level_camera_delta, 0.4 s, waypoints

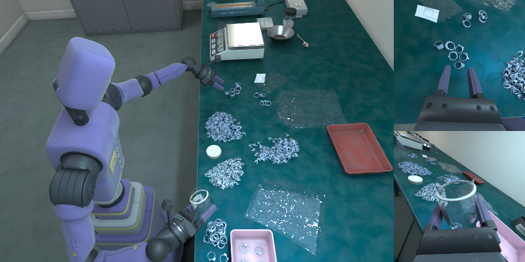R -36 757 350, 73 0 69, 59 -50 -63, 57. L 42 832 957, 76 64 -9, -12 0 -99, 33. Camera 881, -6 77 64, 100 8 0

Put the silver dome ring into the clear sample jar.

R500500500500500500490 L522537495
